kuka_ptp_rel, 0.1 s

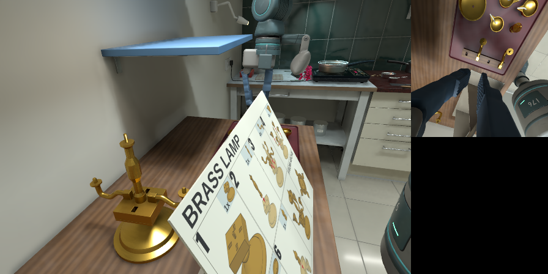R joints 11 25 110 11 48 -127, 523 -59 199, -1 15 -99, -95 -30 -4, 20. Torso joints 253. Base. Camera 300 524 412, 53 -72 -45, -82 -57 -5

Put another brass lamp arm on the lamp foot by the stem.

PTP_REL {A1 0.50, A2 2.62, A3 -0.48, A4 0.04, A5 -2.05, A6 -0.17}
